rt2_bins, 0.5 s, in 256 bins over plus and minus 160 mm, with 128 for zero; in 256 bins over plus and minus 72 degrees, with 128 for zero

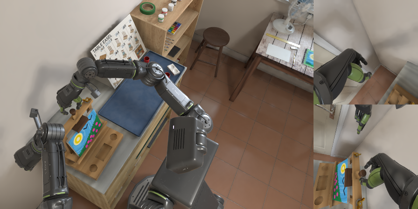R 542 42 389, 3 -1 -100, 44 90 1, 21, tips 15 21 124, 15 72 126, 6 43 73, -10 41 64, -22 40 58. L 536 277 379, 19 -9 -98, -42 -91 0, 15, tips 15 -26 125, 15 -68 126, 6 -44 74, -10 -41 66, -21 -39 60. Base. Camera 49 358 1276, 19 -51 -84, -87 -49 10

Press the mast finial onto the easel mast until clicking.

0 121 113 139 128 128 128 197 128 128 128 128 128 128 128 128 128 128 128 129 128 128 128 128 128 128 128 128 128 215 128 128 128 128 128 128 128 128 128 128 128 128 128 128 128 128 128 128
